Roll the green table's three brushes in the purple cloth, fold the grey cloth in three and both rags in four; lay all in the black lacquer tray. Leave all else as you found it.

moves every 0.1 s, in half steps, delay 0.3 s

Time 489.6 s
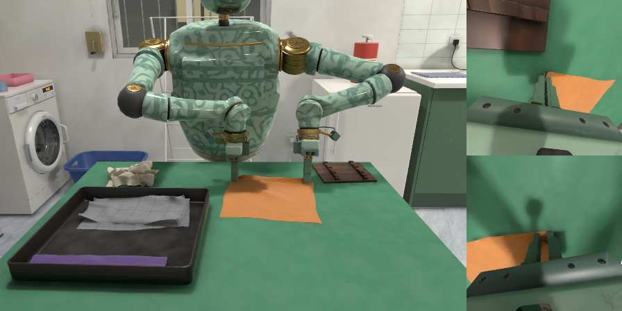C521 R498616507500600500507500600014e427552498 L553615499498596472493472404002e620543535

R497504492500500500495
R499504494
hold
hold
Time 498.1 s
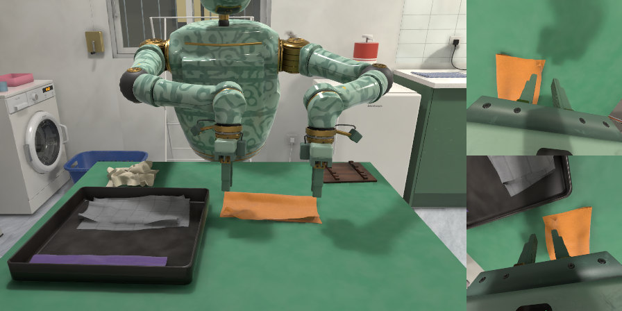C521 R493597453498599486512514598030e430540495 L548597445498599489487489401030e597539504

R507498503500510498500 L507492505498498498500
R511496502497518496500 L514488508496498499500
R515494503495524497500 L518484509496498501500
R517494505495528495503 L524480510496496501500
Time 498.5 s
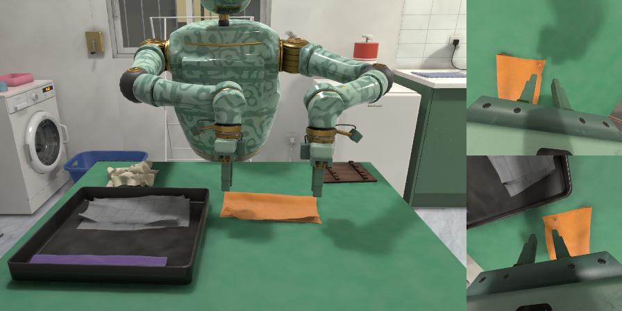C521 R493597453498599486513514598033e431540495 L548597445498599490487490401030e597539504

R517494503495532495500 L526480512494496501500
R519494503495534495500 L525480514494496501500
R521496504495536493500 L527478516494496501500
R521496506495536493504 L527478516494498501500
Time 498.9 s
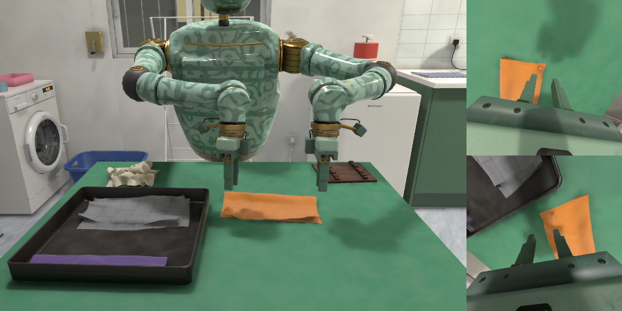C521 R496596453499599484530516594036e432539495 L552594447499599486489486401030e601537507

R519496507495534495500 L525480514494498501500
R519496505495532495500 L523482514496498501500
R521498504497530494500 L521484517496500501500
R521500504497530492504 L520484519494500499500
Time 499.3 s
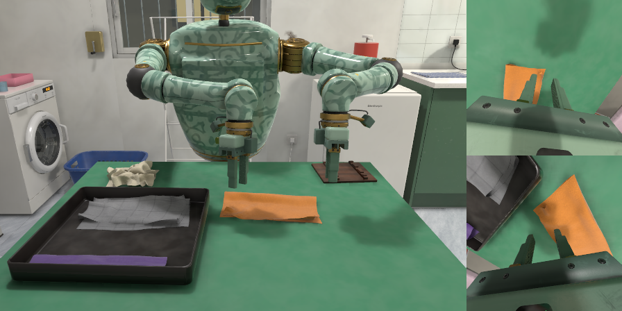C521 R501595454499598481555517582040e436537495 L557590450498598481492481402030e607535513

R521502506497530492500 L520486519
R523502506497530492500 L520484521496500501500
R525502506497530492500 L520484521494500501500
R523504506497530492503 L520486523
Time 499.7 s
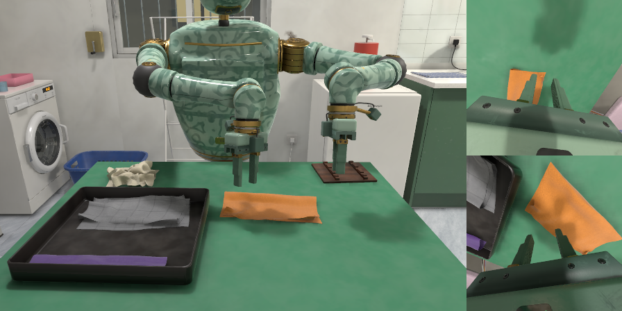C521 R505595455498598479574516565044e440536496 L562586453498597477493477403030e612534518

R523504506497528494500 L518488521496500501500
R521506506499528494500 L518488519496500501500
R521506506499528492500 L516488520496500501500
R519506507497526492503 L513490518496500499500
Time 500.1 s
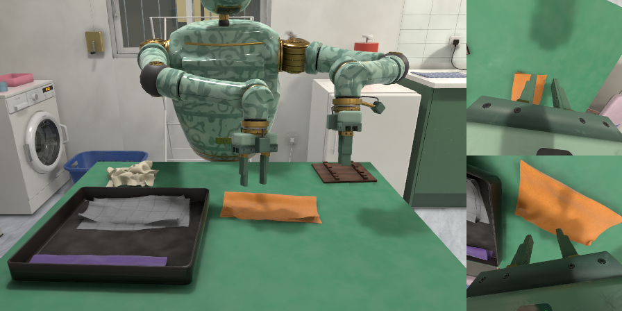C521 R511596456499597477588512546047e445536497 L567583458498597474493474404030e616532525

R517506507497524494500 L511492514496500499500
R515508505499522496500 L508492513
R513510504499520496500 L506494511498500500500
R511512504499520494500 L503496508
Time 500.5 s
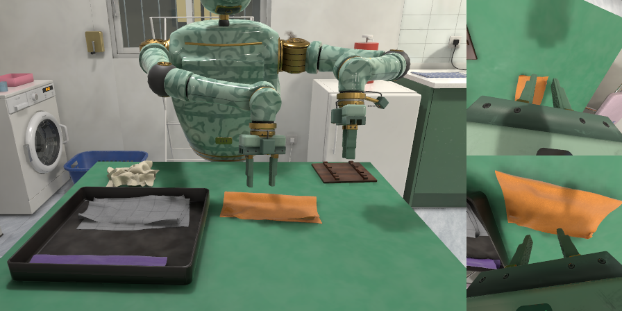C521 R515598457499597476596508526050e450536498 L570581462498595470493470405030e620531531

R509514505499520494500 L503496508498500500500
R509516505499520496500 L503496508496500501500
R509520505499520496500 L503496506
R509522505497518496503 L503496506498500500500
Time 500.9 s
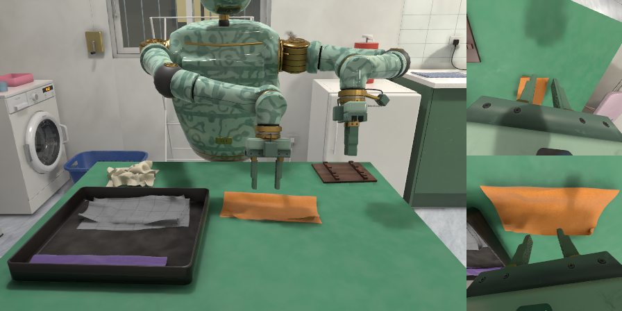C521 R519600458498597476599504510050e453537499 L572580464498595469493469405030e621531534

R507522503498516498500
R507522503500512498500 L501498504
R505522503500508498500 L501498504498500500500
R502520502500506498500 L501498504
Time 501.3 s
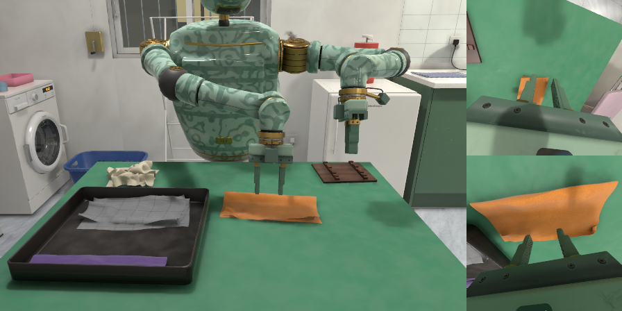C521 R520605459497597476600502495053e456540501 L573579465498594467493467406030e622530537

R500520502
R500518502
R500518500
R500518500
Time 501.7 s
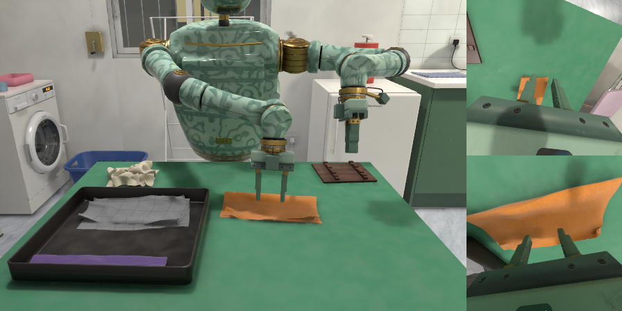C521 R522610459497597476599500487053e459543502 L573579465498594466493466406030e623530538

R500514502
R500510502
R498506500
hold
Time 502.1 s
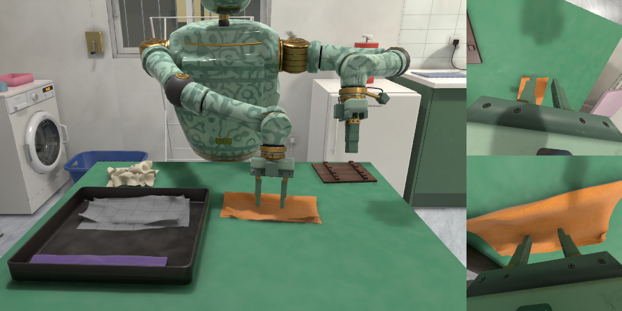C521 R522614459497597476599500487053e460545503 L573579466498594466493466406030e623530538

R498502500500500500497
R498502500500500500509
hold
hold
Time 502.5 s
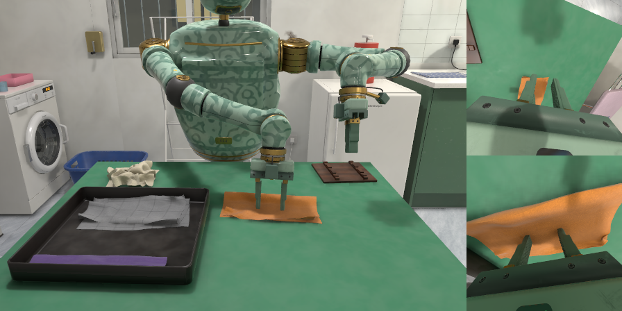C521 R522615459497597476599500487053e460546503 L573579466497594466493466406030e623530538

hold
hold
R498504500500500502495
hold
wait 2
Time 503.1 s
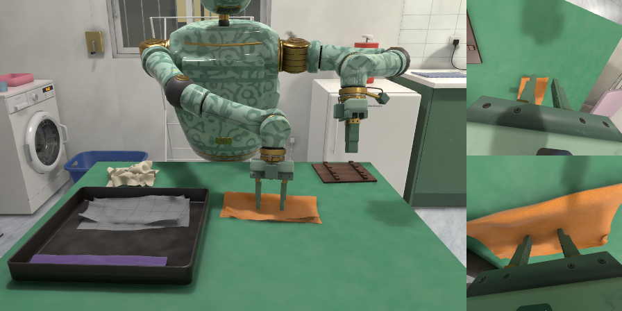C521 R522615459497597476599499487052e459546503 L573579466497594466493466406030e623530538

R496504501500500500496
hold
R498504500500500502497
R498504500500500502495
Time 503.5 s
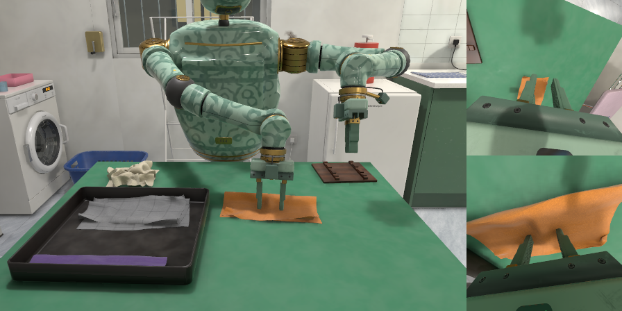C521 R522616459497597476599499487043e460546503 L573579466497594466493466406030e623530538

hold
R496504501500500502494
hold
hold
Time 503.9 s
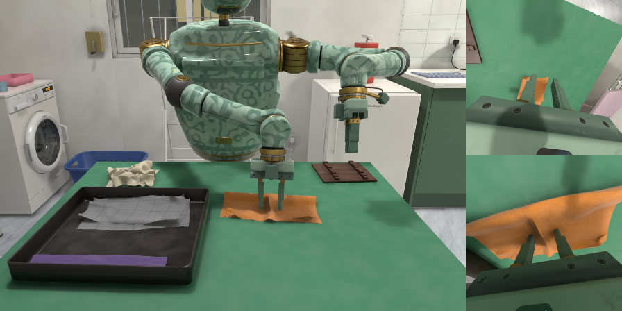C521 R522616459498597476599499487039e460546503 L573579466497594466493466406030e623530538

R498504500500500502495
hold
hold
R496504501500500500495
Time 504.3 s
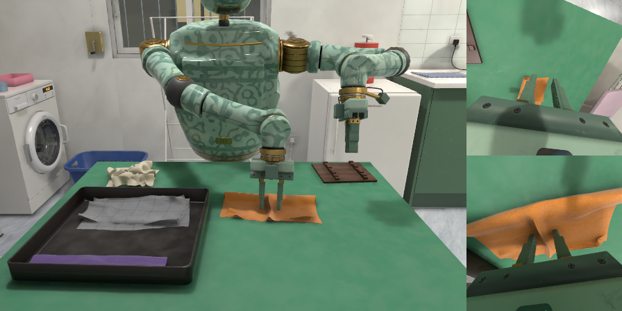C521 R522616459497597476599500487029e460546503 L573579466497594466493466406030e623530538

hold
hold
hold
hold
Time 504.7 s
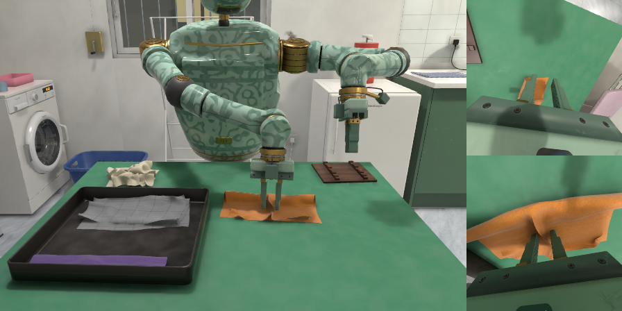C521 R522616459498597476599499487024e460546503 L573579466497594466493466406030e623530538

R498504500500500502505
hold
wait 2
R498504500500500500506
hold
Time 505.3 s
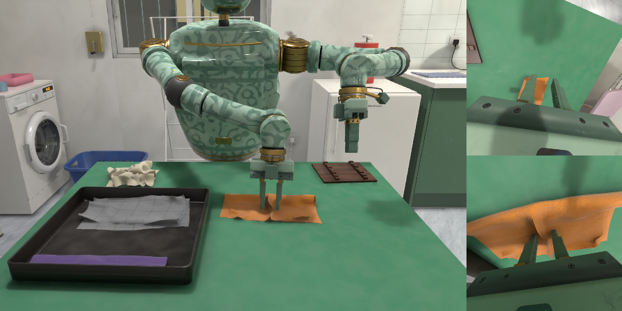C521 R521616459497597476599500487029e460546503 L573579466498594466493466406030e623530538

R498504500500500502505
hold
R500504502500500500506
hold
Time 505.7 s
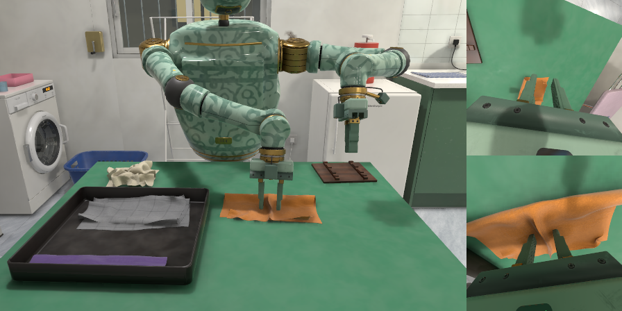C521 R521616459498597476599499487034e459546503 L573579466498594466493466406030e623530538

R500504502500500500505
hold
R500504502500500502506
hold
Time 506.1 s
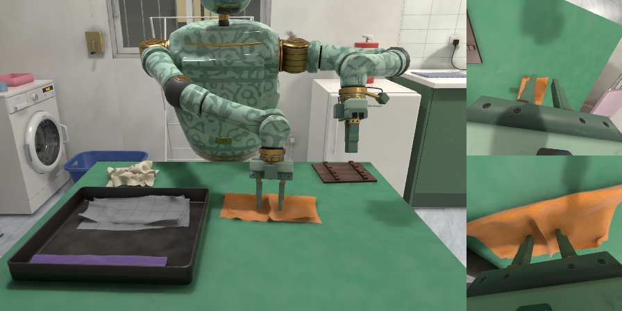C521 R521615459497597476599499487045e459546503 L573579466498594466493466406030e623530538

hold
hold
R500496502 L500500500502494502500
R500486502 L500500498503490504503
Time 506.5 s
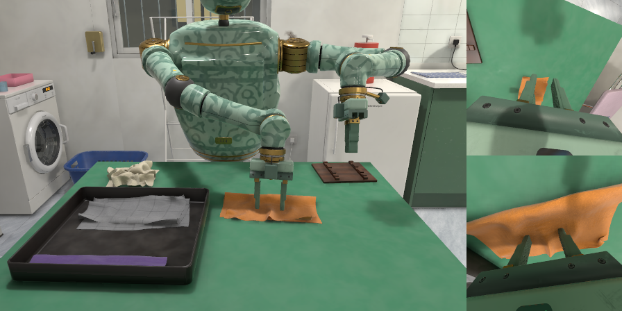C521 R521615459497597476599500487055e459546503 L573579466498594466493466406030e623530538

R500476502500500500497e497480494 L498500498503486506500
R500472502e495476493 L498500498503482506500
R498470500 L498500498503480506500
R496470501 L498502498503480508500
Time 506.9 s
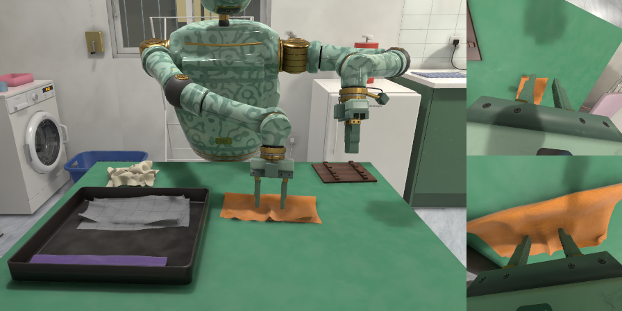C521 R521614459497597476599500487055e459546503 L573579465497594467499467406033e622530537

R490470502 L495502497505478507500
R484470503 L491504497507476507503
R474470503 L489508496507472507500
R464470502 L487512494507468507500
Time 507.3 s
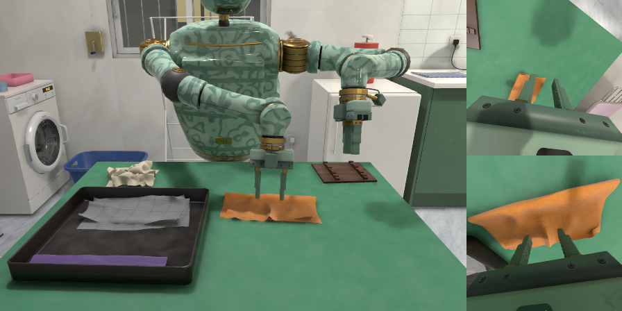C521 R521607460497597476599500487052e457541501 L572579465497595469515470406033e622530536

R454470504 L484514493508468509500
R446470503500498502500 L483514493510468508500
R442470504 L481516493511466506500
R440474504502498500497 L479518494509466506504
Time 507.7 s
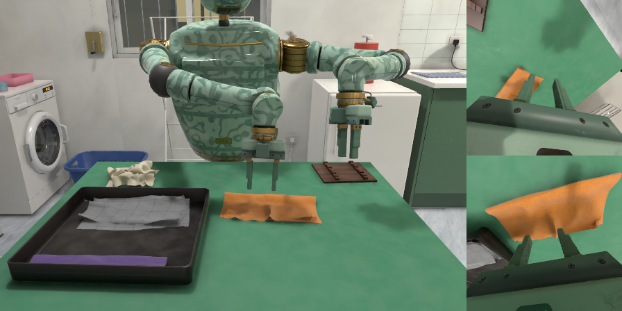C521 R515601460497597475599500487052e450536498 L570582463498597474537477410036e620531531

R442478504502498500497 L481518495509466506500
R444480506 L481518495509468505500e483496473
R444482506 L481518495507468503500
R444486504502498502500 L479518496507468503500
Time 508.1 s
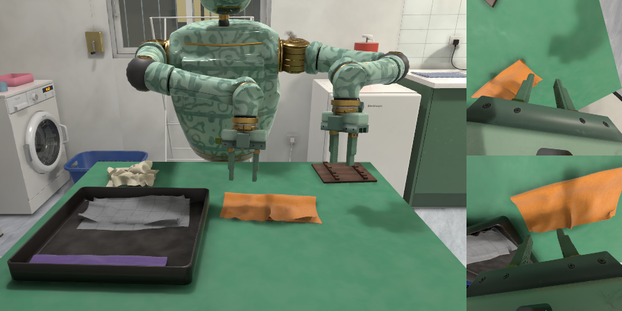C521 R502594461498597475599500489049e436532495 L566586462499598482560486422040e616532525

R442488504 L477520498509468503500
R440488504500498500500 L477520496509468503503
R438488507500498500500 L477522496509466503500
R438490507502498500497 L475522498509468503500
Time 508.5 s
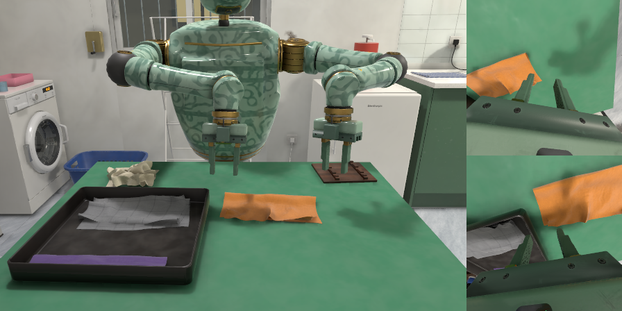C521 R490591462498597476600500490049e423528495 L561590460500599488578492438040e613532519

R442492506 L477522498507470503500
R446492505500498502500 L479522498507472503503
R454494504 L482522499504478501500
R458496503 L484522499504480501500
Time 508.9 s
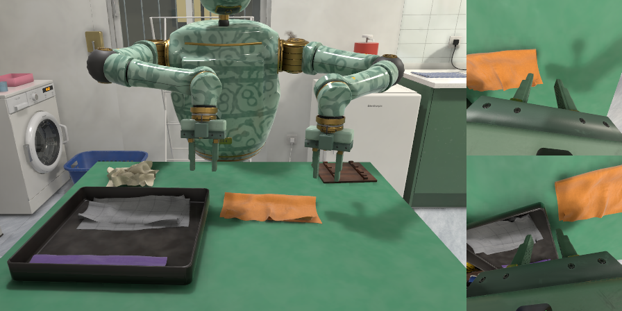C521 R476589463499597476600499492046e410527497 L556595460500600494591497460043e608533513

R464498502 L486522498502484502500
R468498504 L487524498502486500500
R472500505 L490526500502488500500
R476500502 L490524502502490500500
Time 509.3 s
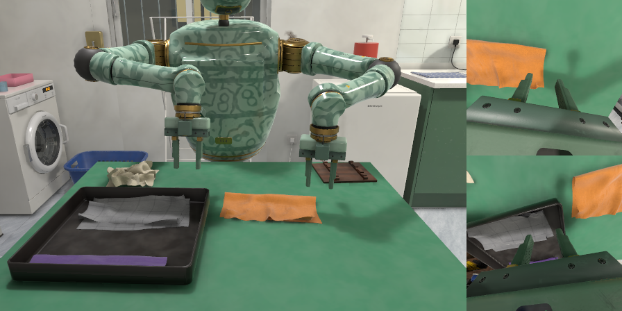C521 R466587463498597475600500493046e400526500 L552600459500600498597500476046e604535510

R482500501 L492520501500492500500
R486498502 L494516501500494500500
R492498501
hold
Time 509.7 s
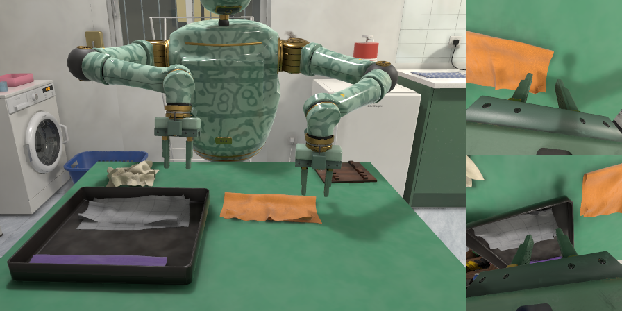C521 R460588464498597476600500492046e394526502 L550606459500600500599500485046e602538507

L500498500
hold
L498502500
L498510498501498506500
L497520494500496510500
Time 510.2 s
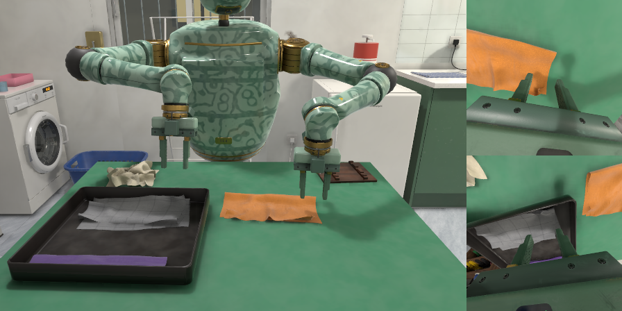C521 R459587464498597476600500492046e393526503 L549607459500600500599500487046e601539507

L495526495500496512500
L495526495502498510500
L498522498501498506500
L498516500
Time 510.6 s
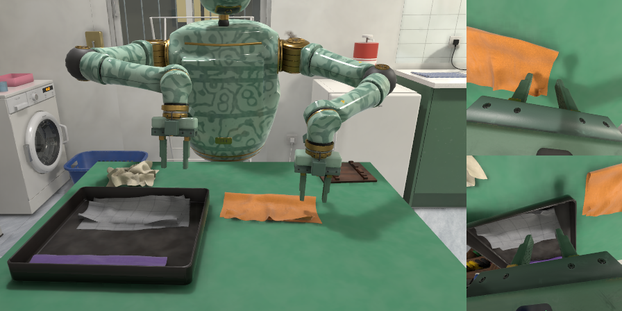C521 R459587464498597476600500492046e393526503 L549610458496600500599504488046e601540507

L500514502
L500512502
L500508500
L500504500500500500495
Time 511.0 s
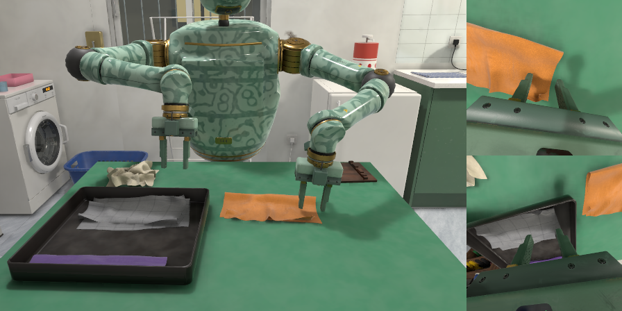C521 R459588464498597476600500492046e393526503 L548615457491600501599509490046e601543508

L498504500
L496506501500500500491
L492504501
L490504502500502502495
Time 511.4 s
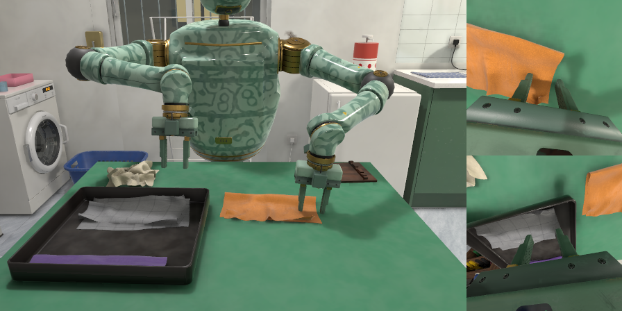C521 R459587464498597476600500492046e393526503 L548616457492600501599509490046e600544508

L488504502
L490504502500500502494
L488504502
L488502502498500502495
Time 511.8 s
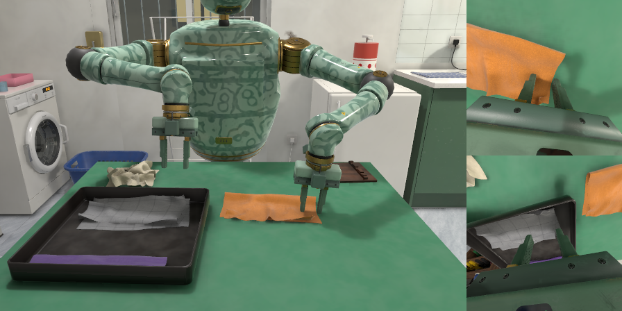C521 R459587464498597476600500492046e393526503 L548617457492600501599508489034e600544507

L488502502
L490502502501502504495
L490502502
L490502502500500502495
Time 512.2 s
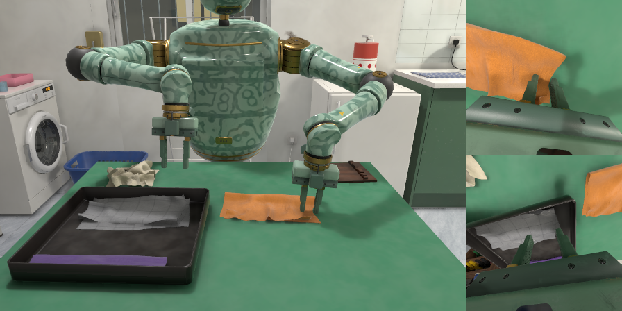C521 R459587464498597476600500492046e393526503 L546617458493600501599507490025e599544507

hold
L494500501
L494500501
hold
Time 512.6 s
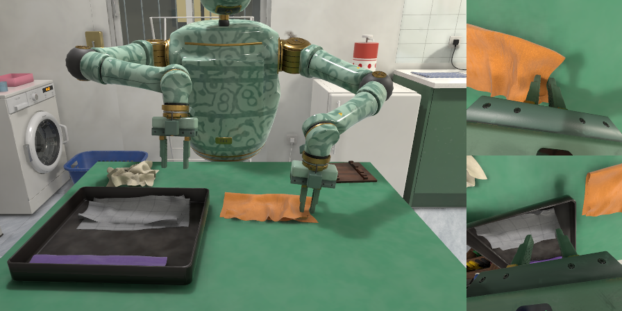C521 R459587464498597476600500492046e393526503 L545617458492600501599508489017e599545507

hold
hold
hold
L500496500500500498503
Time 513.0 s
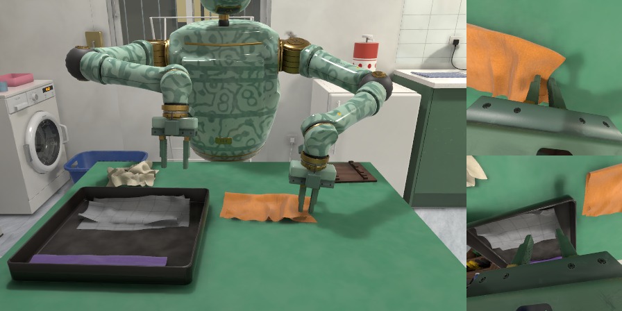C521 R459587464498597476600500492046e393526503 L545617458492600501599508489016e599545506

L500494502499500496508
L498494502499500496500
L498496500499500496506
L496498501499500496500
L494498501499500496506
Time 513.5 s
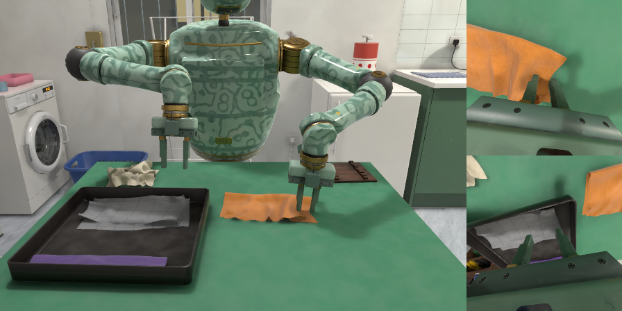C521 R459588464498597476600500492046e393526503 L544616458493600501599507489024e598544506

L492498501499500496500
L492500501499500496505
L494500503499500496500
L496500503
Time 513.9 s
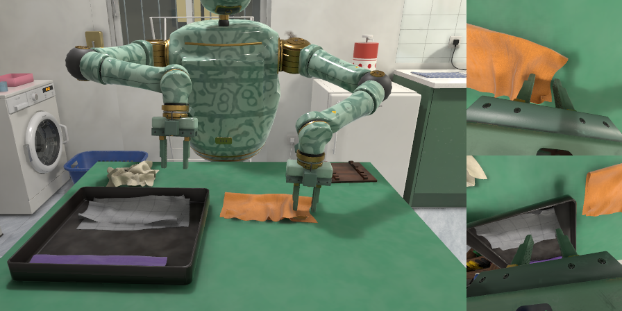C521 R459587464498597476600500492046e393526503 L543616458496600500599504489036e597544505

L498502500
L500504498
L500506498
L500506500500500500497
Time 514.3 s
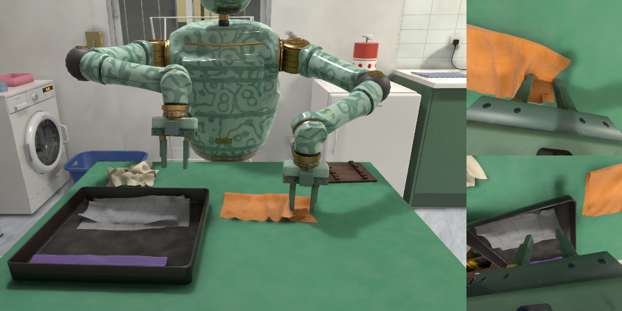C521 R459587464498597476600500492046e393526503 L542616458498600500599502489041e596544504

hold
L496504501500500500497
L494504501
L492504503500500500495
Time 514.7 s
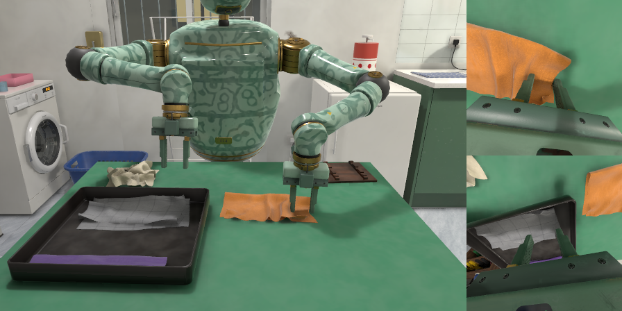C521 R459587464498597476600500492046e393526503 L542617458499600500599501489039e595544504

L492504503
L492504503500502502496
L492504503
L492504503500500502496
